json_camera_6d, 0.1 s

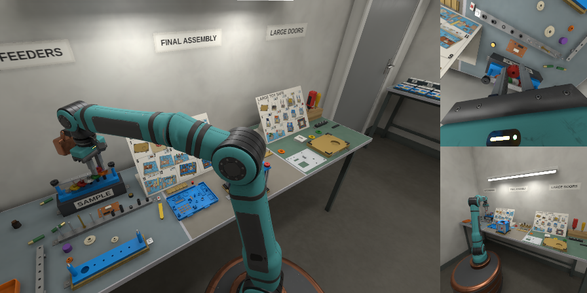R -467 86 837, -1 83 56, -31 53 -79, 24. Base. Camera 771, 1 -83 -56
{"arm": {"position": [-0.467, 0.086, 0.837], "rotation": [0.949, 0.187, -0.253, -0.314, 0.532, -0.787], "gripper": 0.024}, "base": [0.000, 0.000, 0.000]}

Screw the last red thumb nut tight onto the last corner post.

{"arm": {"position": [-0.407, 0.078, 0.849], "rotation": [0.994, 0.071, -0.085, -0.110, 0.558, -0.822], "gripper": 0.000}, "base": [0.000, 0.000, 0.000]}
